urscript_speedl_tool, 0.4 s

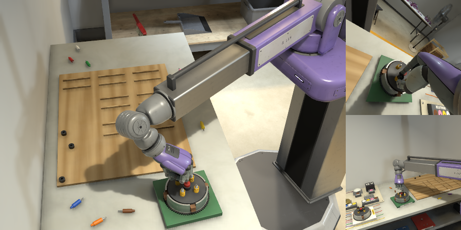R 16 897 746, 0 100 0, 100 0 -9, 4, tips 15 31 122, 15 65 123, 7 37 87, -9 31 78, -18 32 70. Base. Camera 1847, 0 67 74, 100 0 0

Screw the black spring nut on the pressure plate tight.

speedl(in_tool([0.002, 0.000, -0.001, -0.01, -0.01, 0.48]), a=5)
rq_move(255)
set_thumb([0.001, 0.014, -0.004])
set_index([0.002, -0.013, -0.004])
set_middle([0.000, -0.001, -0.002])
set_ring([0.000, 0.000, 0.000])
set_little([0.000, 0.000, 0.000])
set_base([0.000, 0.000, 0.000])
